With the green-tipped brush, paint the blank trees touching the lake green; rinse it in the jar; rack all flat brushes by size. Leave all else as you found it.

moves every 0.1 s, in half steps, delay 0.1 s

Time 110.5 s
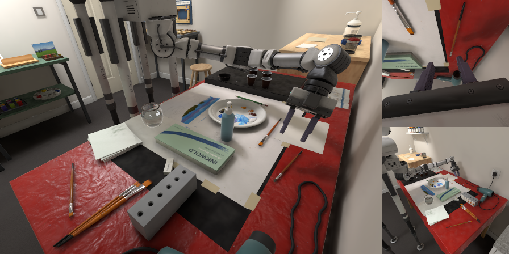C535 R568580353453576456577511437046e552552457

R521492484470530496500
R512496492483516496500
hold
R501500498
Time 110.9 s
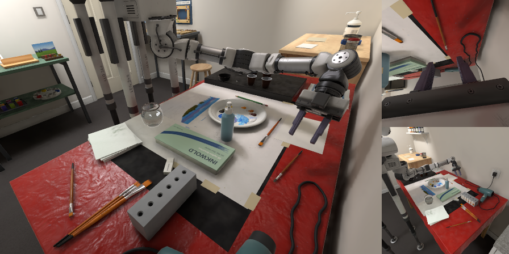C535 R571579351448571452568500426046e551553453

hold
R497504497500500500488
R487526487
R473552476502500501477
R466566469
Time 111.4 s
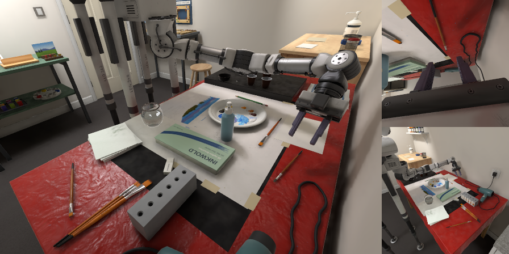C535 R570581350448571452568499426046e551554453

R466566469500500500483
R473554476
R481544482
R488534490
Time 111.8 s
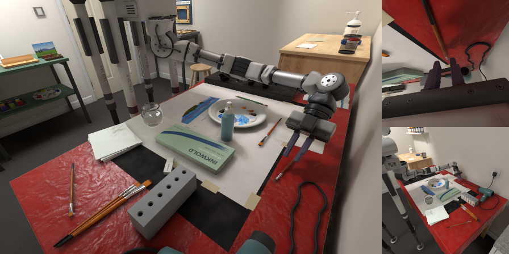C535 R564594344448571452568500426020e548561449

R492530494
R497518497
hold
hold
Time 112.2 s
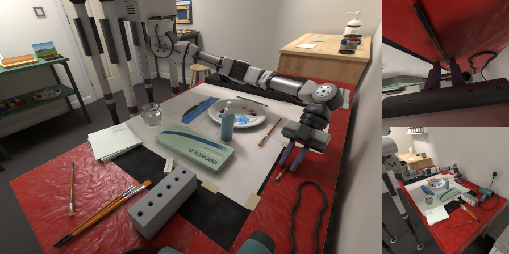C535 R562599343448571452568500426020e548563449

R498502499500500500480
hold
hold
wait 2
R500502500
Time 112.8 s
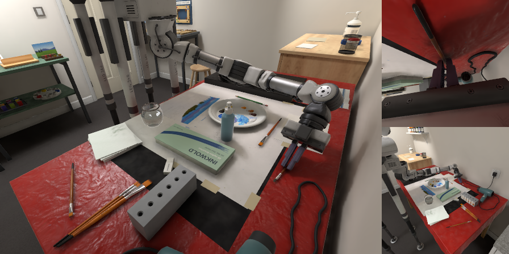C535 R562599343448571452568500426005e548563449

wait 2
R500480500
R500458503501502498500
R501442511499508489500
R501444527498518477500
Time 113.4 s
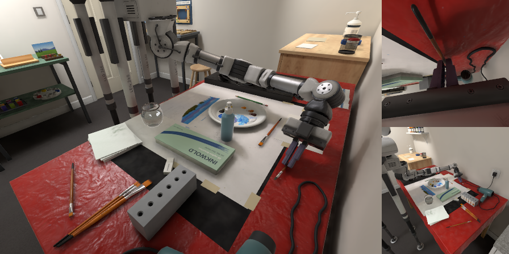C535 R562596343448571452567500426005e548561449

R505454548495530462500
R505464563494540451500
R506470575494550444500
R507470578498556442500
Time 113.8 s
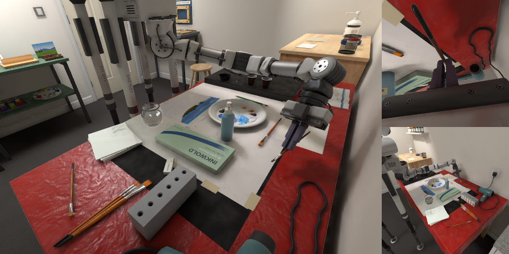C535 R563586351458581459550483415005e551555457

R507468580503558443500
R507466580506560445500
R507466580510562449500
R507466578514562452500e503456547
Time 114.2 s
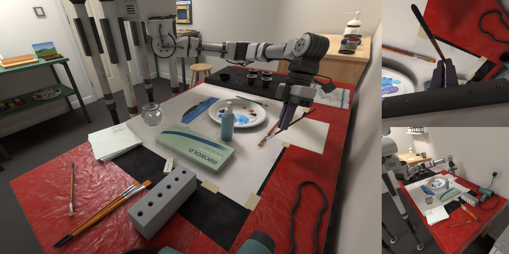C535 R564579369483595473496472404005e554543472

R507468573517558454500
R507470568517554460500
R506474556518544468500
R504480542513534477500
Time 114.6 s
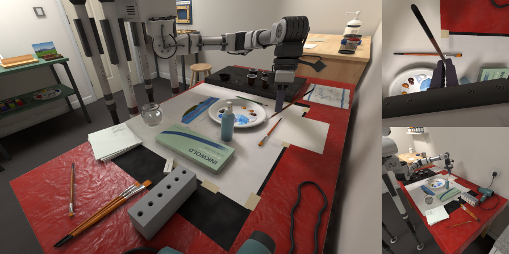C535 R565573382503599486457488411005e554537478

R504490521507518488500
R501496508
hold
R498500499
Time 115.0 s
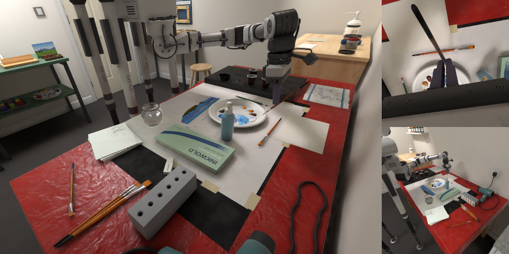C535 R566570388512599491443499418005e554532482

hold
hold
B497500500
B490501500
B478503500
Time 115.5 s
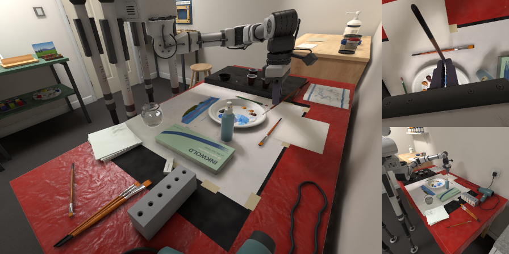C535 R566571388511599491443499418005e554532482

B466504501
B456506501
B447507501
B440508501
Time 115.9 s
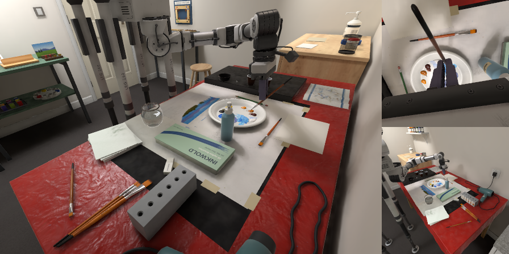C535 R556570399511599491443499418005e546532491

B434508501
B431508501
B429509501
B430509501
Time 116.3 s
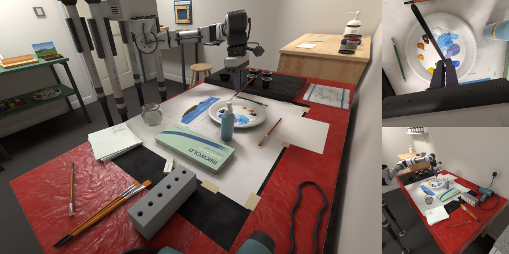C535 R535570423511599491443499418005e523532516

B433508501
B438507501
B445507501
B454506500
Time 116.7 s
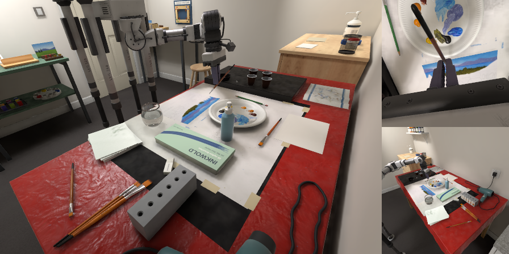C535 R518570442512599491444499417005e505532535

B463505500
B474503500
B486502501
hold
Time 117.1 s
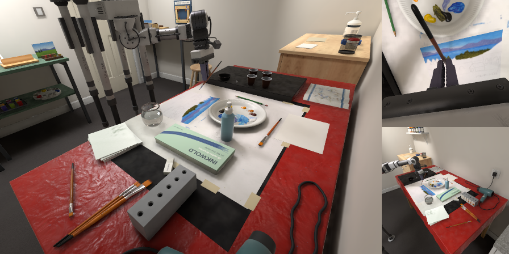C535 R510570451512599491444499417005e498532543

hold
hold
hold
hold
